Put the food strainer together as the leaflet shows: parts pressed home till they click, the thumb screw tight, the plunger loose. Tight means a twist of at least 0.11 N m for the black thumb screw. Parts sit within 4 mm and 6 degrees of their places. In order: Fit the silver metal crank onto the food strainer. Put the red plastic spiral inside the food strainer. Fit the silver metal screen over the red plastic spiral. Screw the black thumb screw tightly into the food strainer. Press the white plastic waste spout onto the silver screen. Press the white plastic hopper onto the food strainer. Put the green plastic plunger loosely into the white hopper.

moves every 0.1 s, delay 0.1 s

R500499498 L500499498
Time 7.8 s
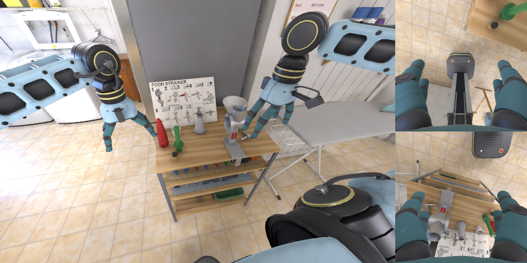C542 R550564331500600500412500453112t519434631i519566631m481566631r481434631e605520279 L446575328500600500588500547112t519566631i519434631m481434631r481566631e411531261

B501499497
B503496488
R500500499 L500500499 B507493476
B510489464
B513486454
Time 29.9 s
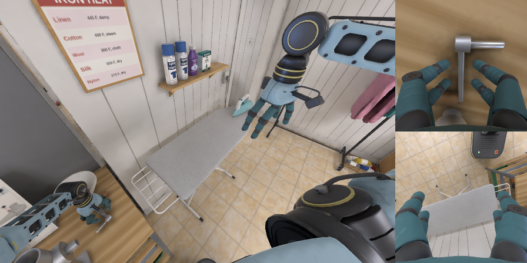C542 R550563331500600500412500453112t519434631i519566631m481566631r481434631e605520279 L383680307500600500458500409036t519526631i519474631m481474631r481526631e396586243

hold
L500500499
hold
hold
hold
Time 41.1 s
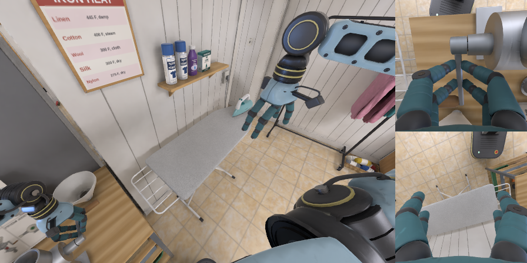C542 R550564330500600500412500453112t519434631i519566631m481566631r481434631e605520278 L389648283521597485429504429002t518505629i519487631m481489630r481508630e378569218

L491499489500505500500
Li500550452m500547454
hold
hold
hold
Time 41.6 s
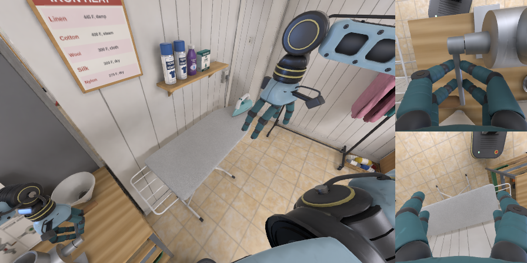C542 R549564330500600499412500453112t519434631i519566631m481566631r481434631e604520277 L388648282521597485427505432002t518504628i519485631m481489630r481508630e377569216

hold
hold
L497498495499498501500
L501498499498495501500
L502498500499495501500
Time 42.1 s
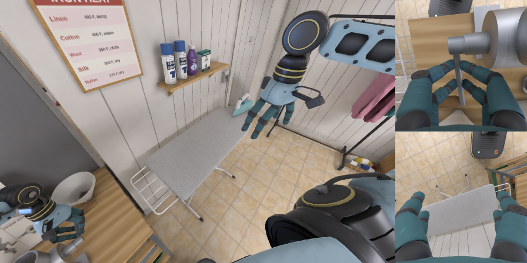C542 R549564330500600500412500453112t519434631i519566631m481566631r481434631e605520277 L388648282521597485428504431002t518504629i519485631m481489630r481507630e377569216

hold
Lt500469475i500549454
hold
hold
hold
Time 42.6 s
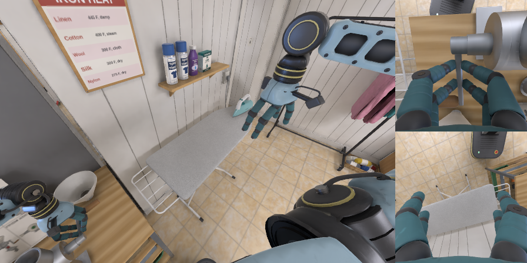C542 R550563331500600500412500453112t519434631i519566631m481566631r481434631e606520279 L390648284521597485430504428002t518506629i519487631m481489630r481508630e379570219

L500499498t500482489i500531482m500530482r500472482
L500498498500500500500t499500500i500499500m500499500r500499500
L499494499t500502500i500498500m500498500r500502500
L498489500t500504500i500496500m500496500r500504500
L496482502501501500500t500507500i500496499m500495499r500506499
L495478503501502500500t500509501i500495500m500495500r500508500
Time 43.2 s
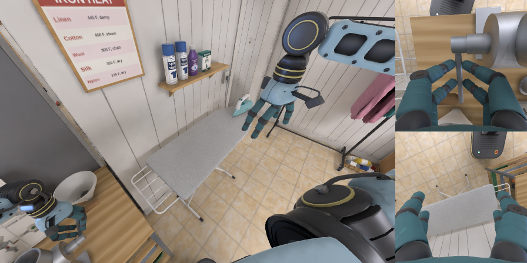C542 R550563331500600500412500453112t519434631i519566631m481566631r481434631e606520279 L389646284521597485430504428010t518509629i519483631m481485631r481511630e379569219

L492478502504508499500i500499500m500498500r500506500
L489481501507514498500i500501500r500503501
L491487499506513498500r500501501
Lt500501501
hold
